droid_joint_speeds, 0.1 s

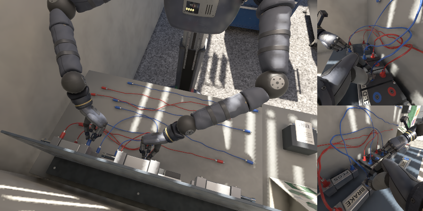R joints 69 59 -85 91 83 -37 -93, 630 -302 195, 74 -19 -64, -14 89 -43, 0, tips 19 37 125, 17 56 126, 6 44 64, -10 42 57, -22 41 52. L joints 61 14 -93 69 50 -12 -44, 634 -89 114, 75 -15 -65, 19 98 -2, 0, tips 17 -38 124, 16 -55 126, 6 -45 64, -10 -42 57, -22 -42 51. Torso joints 864. Base. Camera 779 10 848, -46 -13 -88, -24 97 -1

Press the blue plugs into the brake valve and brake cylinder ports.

[0.00, 0.03, 0.01, 0.06, -0.03, -0.02, 0.05, 0.90, -0.009, -0.022, 0.001, -0.011, 0.033, -0.005, 0.000, 0.016, -0.004, 0.001, -0.011, 0.045, -0.008, -0.003, -0.014, -0.08, 0.05, 0.11, 0.14, -0.16, -0.11, 0.06, 0.91, -0.008, 0.025, 0.000, -0.009, -0.026, -0.001, 0.000, 0.001, -0.017, 0.001, 0.009, 0.020, -0.001, 0.013, 0.013, 0.000, 0.000, 0.000, 0.00]
